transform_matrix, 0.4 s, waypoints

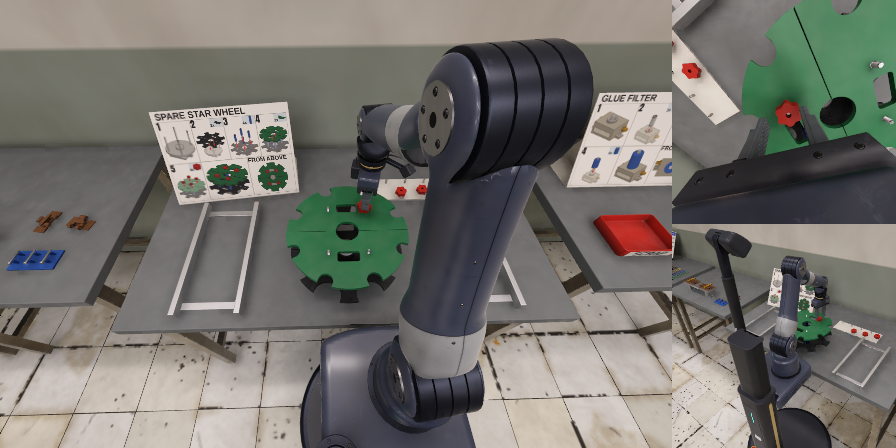R 479 44 194, 0 0 -100, -97 25 0, 46. Base. Head -3 54. Camera 13 150 734, 58 -3 -81, -5 -100 0
matrix: -0.252 -0.968 -0.002 0.479 -0.968 0.252 0.004 0.044 -0.003 0.003 -1.000 0.194; gripper: 0.046
base: 0.000 0.000 0.000
head: -0.052 0.951

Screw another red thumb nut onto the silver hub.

matrix: 0.309 -0.951 -0.005 0.521 -0.951 -0.309 0.002 0.006 -0.004 0.004 -1.000 0.196; gripper: 0.050
